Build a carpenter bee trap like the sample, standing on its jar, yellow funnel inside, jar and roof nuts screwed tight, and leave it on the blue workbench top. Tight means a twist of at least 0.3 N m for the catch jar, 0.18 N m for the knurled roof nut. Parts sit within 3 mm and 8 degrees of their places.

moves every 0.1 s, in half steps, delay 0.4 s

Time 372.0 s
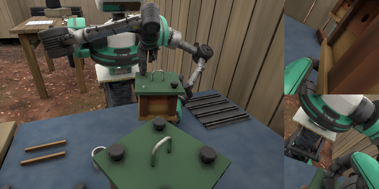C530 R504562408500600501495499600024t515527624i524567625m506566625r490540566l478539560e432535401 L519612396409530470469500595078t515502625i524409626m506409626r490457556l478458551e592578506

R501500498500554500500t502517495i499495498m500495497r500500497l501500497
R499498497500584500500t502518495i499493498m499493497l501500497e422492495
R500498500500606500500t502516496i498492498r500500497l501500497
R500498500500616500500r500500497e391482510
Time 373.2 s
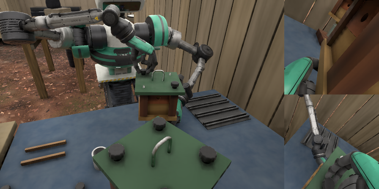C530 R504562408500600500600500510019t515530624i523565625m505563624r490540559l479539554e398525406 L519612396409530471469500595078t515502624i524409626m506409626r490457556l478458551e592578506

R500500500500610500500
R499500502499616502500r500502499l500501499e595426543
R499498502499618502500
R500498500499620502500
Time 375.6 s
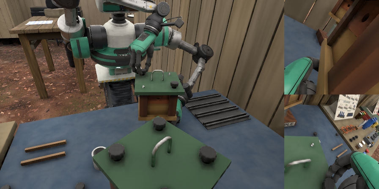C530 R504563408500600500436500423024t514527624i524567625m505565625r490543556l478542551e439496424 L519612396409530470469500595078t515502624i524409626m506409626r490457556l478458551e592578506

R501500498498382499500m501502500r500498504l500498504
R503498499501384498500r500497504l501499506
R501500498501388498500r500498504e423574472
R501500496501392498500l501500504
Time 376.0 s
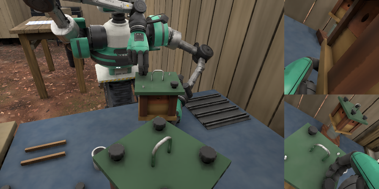C530 R504562408500600500516500401029t514524624i524569625m505568625r490542557l478541552e419498418 L519612396409530470469500595078t515502624i524409626m506409626r490457556l478458551e592578506

R501500498501396498500
R501500498503398499500r500501501
R503500499503398499500r500501501e516564470
R503500499503394499500r500501501
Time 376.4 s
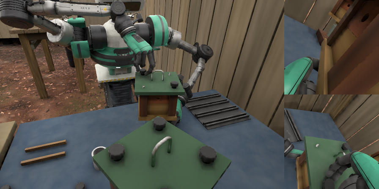C530 R504562408499600499585500447030t514524624i524569625m506570625r491539563l479540558e399512412 L519612396409530470469500595078t515502624i524409626m506409626r490457556l478458551e592578506

R503500499502388501500r500500501e565548469
R502502501504384501500
R501502503504384501500e599528481
R501500503502384501500
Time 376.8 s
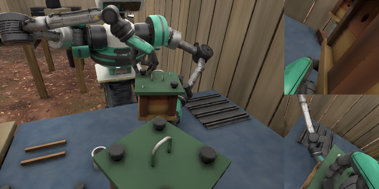C530 R504562408500600499598500520030t514524624i524569625m506570625r491540565l479540560e397526406 L519612396409530470469500595078t515502624i524409626m506409626r490457556l478458551e592578506

R501500504502392501500e603498501
R501500504501412503500
R499500502501440503500
R500498500501470503500
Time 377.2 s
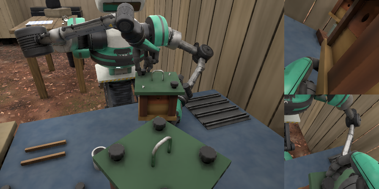C530 R504562408501600499550500587030t514524624i524569625m506570625r491540566l479540560e413535400 L519612396409530470469500595078t515502624i524409626m506409626r490457556l478458551e592578506

hold
R499500502499500502500
hold
hold
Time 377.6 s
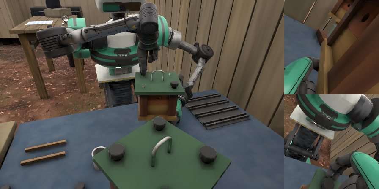C530 R504562408501600501496499600030t514524624i524569625m506570625r491540566l479540560e430535400 L519612396409530470469500595078t515502624i524409626m506409626r490457556l478458551e592578506

Rt501505500i500495500m500496500
hold
Rt500505500i500495500m500496500
Rt500500499i500499500m500496501
Rm500496501
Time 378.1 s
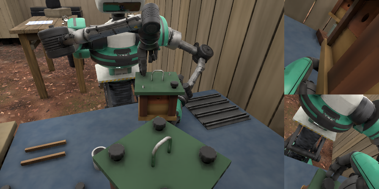C530 R504563408500600500495500600030t514524624i524569625m506570625r491540566l479540560e432535401 L519612396409530470469500595078t515502624i524409626m506409626r490457556l478458551e592578506

R500500500500504500500m500495500
R500500500500526500500t500503500i500497499m500499499e473496497
R500500500500554500500t501508499i499495499m500497498r499501498l500500498
R499498497500584500500t501513497i499493498m500496497r500500497e417494495
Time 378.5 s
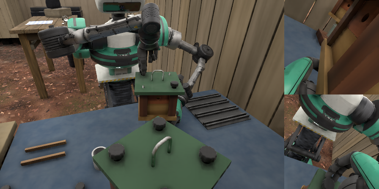C530 R504562408500600500495500600022t515528625i524566626m506565625r491540566l479540560e432535401 L519612396409530470469500595078t515502624i524409626m506409626r490457556l478458551e592578506

R499498497500606500500t502514496i499492498m499494497r500500497l501500497
R498498499500616500500t503515496m499493498r500500497e391480510
R500498500501618498500t503515496i499491498r500500497l501500498
R500498500501616498500t503516496m500493498r500500497l500500498e410460529
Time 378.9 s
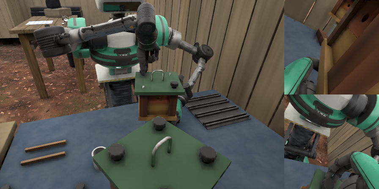C530 R505563408500600500514500599021t514528624i524565625m506563625r490540565l479540559e427534400 L519612396409530470469500595078t515502624i524409626m506409626r490457556l478458551e592578506

R500498500501612498500i498491497r500500497l500500498
R499498502499606497500l500500498e451436538
R499498502499604497500t503517495r500501498l500501498
R501498503501602498500
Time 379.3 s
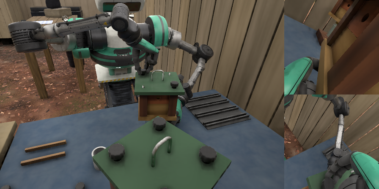C530 R504563408499600500582501558018t514529624i524564625m506562625r490540561l479540556e406531402 L519612396409530470469500595078t515502624i524409626m506409626r490457556l478458551e592578506

R501498503500602500500e526422536
R499498502500604500500t504517495r499501499l500501498
R499498502500610500500e573422539
R501498503499616502500
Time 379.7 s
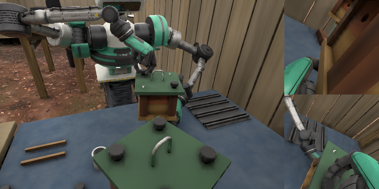C530 R504563408500600500598500481018t514529624i524564625m506561625r491540558l479540553e395518410 L519612396409530471469500595078t515502624i524409626m506409626r490457556l478458551e592578506

R501498503499618502500t505517495r500501499e612436544
R502498501499618502500
R500500500499620502500e613490517
R499500502501618503500
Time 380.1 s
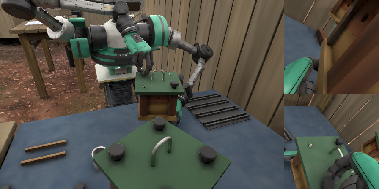C530 R504563408501600501558500418018t513529624i524563625m506562625r490541557l478541552e404502417 L519612396409530471469500595078t515502624i524409626m506409626r490457556l478458551e592578506

R501500503501618503500
R501500503501610503500e585512518
R503500505501590503500e561520506
R501500503501562503500e536530487
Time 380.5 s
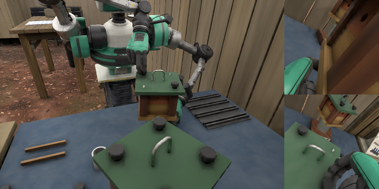C530 R504562408501600500475500403018t514529624i524564625m506561625r490542556l478542551e426494423 L519612396409530471469500595078t515502624i524409626m506409626r490457556l478458551e592578506

R499500502501532503500
R500498500502510501500
Rt504515496m500495498r500501499
Rt504512497i499493498m500497498 Lt500465498m501518497
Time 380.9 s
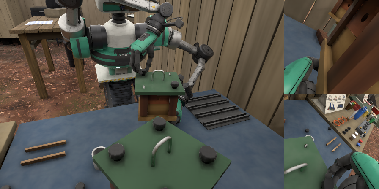C530 R504563408501600499414500449018t514529624i524564625m506561625r490542556l478542551e443496425 L519612396409530471469500595078t515502624i524409626m506409626r490457556l478458551e592578506

hold
Rt503510498i499494499m500497499
Rt501504499i499497499m500498500
Rt500499500i499500500m500499500
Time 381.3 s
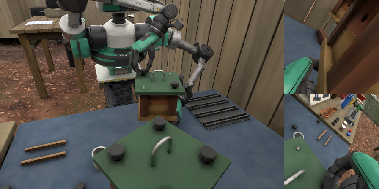C530 R504563408500600499408500461018t515529624i524564625m506562625r490543556l478542551e445499424 L519612396409530470469500595078t515502624i524409626m506409626r490457556l478458551e592578506

R500500500500480500500t500499500i500501500m500501500e494484513
R500500500500452500500t500499500i500502500m500502500e478474516
R498500499500420500500t500498500i500502500m500503500
R498500499500398500500t500496500i500504500m500505500r500500501
R498498499500386500500m500506500r500499502l500499501
R500498500498384499500m500504500r500498506l500498505
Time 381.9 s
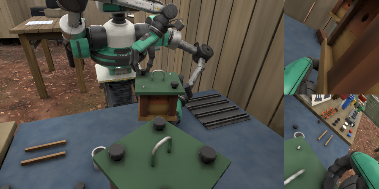C530 R504563408500600500410500456021t514528624i524565626m506563625r490543556l478542551e445498425 L519612396409530471469499595078t515502624i524409626m507409626r490457556l478458551e592578506

R500498500499384497500r500499504l500499504
R500500500501384498500r500499506l500499503e389538465
R500500500500384500500r500499505l501498503
R500500500500384500500l501499503
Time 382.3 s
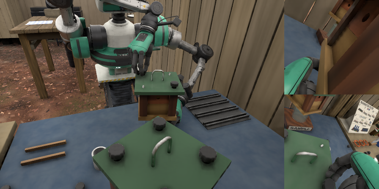C530 R504563408500600500460500409029t514524624i524569626m506568625r490542557l478541551e431495422 L519612396409530471469499595078t515502624i524409626m507409626r490457556l478458551e592578506

R501500498501386498500e417572472
R499500496501392498500r500500501l500500501
R501498496501396498500l500500501 Lt502464498m499518498
R501500498503398499500l500500501
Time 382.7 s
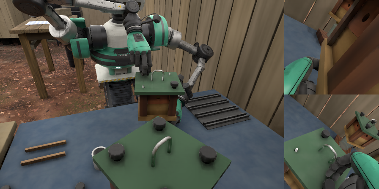C530 R504563408500600500543500410031t514524624i524570626m506570625r490540564l478539556e409503415 L519612396409530471469499595078t515502624i524409626m507409626r490457556l478458551e592578506

R501500498503398499500
R501500498503394499500e534558469
R502502501502388501500
R501502503502386501500
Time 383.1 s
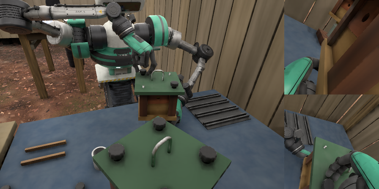C530 R504562408499600499595500469031t514523624i524570626m506570625r490540566l479538558e396518409 L519612396409530470469499595078t515502624i524409626m507409626r490457556l478458551e592578506

R501502503504384501500e596530479
R501500503504382501500
R501498503501388503500e608498500
R501500504501408503500
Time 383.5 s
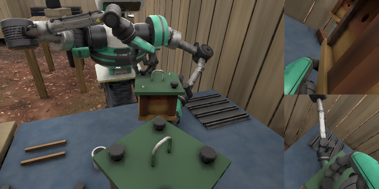C530 R504562408500600498589501546031t514523624i524570626m506570625r490540566l479539559e403531403 L519612396409530470469500595078t515502624i524409626m506409626r490457556l478458551e592578506

R499500504501434503500
R497500501501466503500
R500498500501488503500
R499498502
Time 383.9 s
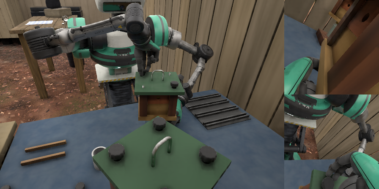C530 R504563408501600500525500597031t514523624i524570626m506570625r490540566l479539559e423535400 L519612396409530470469500595078t515502624i524409626m506409626r490457556l478458551e592578506

R499500502e497494501
hold
hold
R501498503t501504500i500495500m500496500
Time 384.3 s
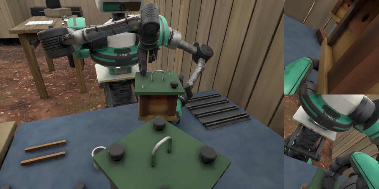C530 R504563408500600500495500600031t514523624i524570626m506570625r490540566l479539559e432535401 L519612396409530470469500595078t515502624i524409626m506409626r490457556l478458551e592578506

R501500503t501505500i500494500m500495500
Rt500505500i500493500m500495500
Rt500504500i500493500m500495500
Rt500499500i499498499m500495500
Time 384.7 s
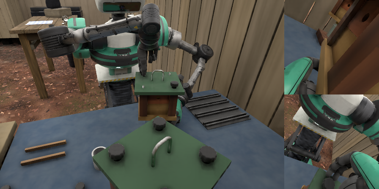C530 R504563408500600501495499600031t514523624i524570626m506570625r490540566l479539559e432534401 L519612396409530470469500595078t515502624i524409626m506409626r490457556l478458551e592578506

R500500500500506500500i499499499m500495500
R500500500500528500500t500502500i499496499m500499500
R500500500500554500500t501514497i499490498m500496498r500500499l500501499
R498500499500582500500t502523493i498486496m500492495r500500497l501501498e417494495
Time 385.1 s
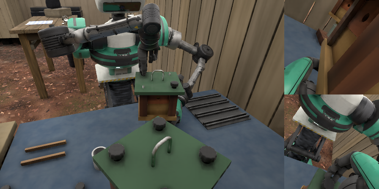C530 R505563408500600501495499600022t515527625i524564626m506564625r490540566l479539559e432534401 L519612396409530470469500595078t515502624i524409626m506409626r490457556l478458551e592578506

R498500499500604500500t504530488i497483494m500488493l501501497
R500500500500616500500t506529489m500489495r500500497e391482510
R500498500501618498500i497483494r500500497l500500498
R500498500501616498500m499489495r500500497l500500498e410460529
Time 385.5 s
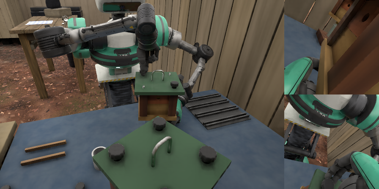C530 R505563409500600500515500599020t514527625i524563626m506562626r490540566l478539559e427535400 L519612396409530470469500595078t515502624i524409626m506409626r490457556l478458551e592578506

R499498502501612498500r500500497l500500498
R499498502501608498500e453434539
R499498504499604497500t507528489r500501497l500501498
R499500504498602499500
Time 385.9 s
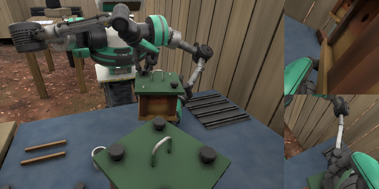C530 R505563408499600500582501558017t513529624i524562626m507561625r490540562l479540556e406531402 L519612396409530471469500595078t515502624i524409626m506409626r490457556l478458551e592578506

R501500504500602500500
R501500503500606500500r499501499l500501498e549420536
R499500502500612500500
R499500502499616502500e595422543 Lt504464498
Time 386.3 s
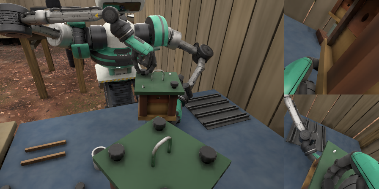C530 R504563408500600501598500482017t513529624i525562626m506561625r491540559l479540553e395518410 L519612396409530471469500595078t515502624i524409626m506409626r490457556l478458551e592578506

R499500502499618502500t508528489r500501499
R501500503499618502500
R501500503499618504500e613488521
R501500503501618504500
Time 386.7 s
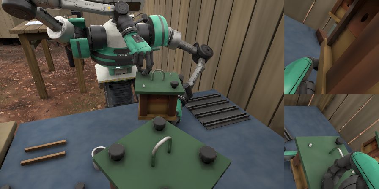C530 R504563408501600501557500418017t513530624i525563626m506561625r490541557l478542551e404503417 L519612396409530471469500595078t515502624i524409626m506409626r490457556l478458551e592578506

R501500504501618503500
R501500504499610502500
R501500503499590502500
R501500503502564501500e535526489
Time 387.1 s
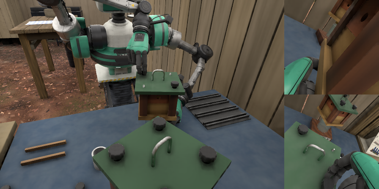C530 R504563409501600500475500403017t514530624i525563626m506560624r490542556l478542551e427494423 L519612396409530471469500595078t515502624i524409626m506409626r490457556l478458551e592578506

R499500502502532501500
hold
Rt508525491m499490496r500501499
Rt508528489i496482493m499489495
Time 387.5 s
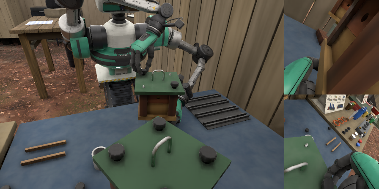C530 R504563409500600499414499448017t514530624i525563626m506561625r490542556l478542551e443497425 L519612396409530471469500595078t515502624i524409626m506409626r490457556l478458551e592578506

hold
Rt506524491i497484494m500491496
Rt502510497i499493498m500496498
Rt499500500i501500500m500501500
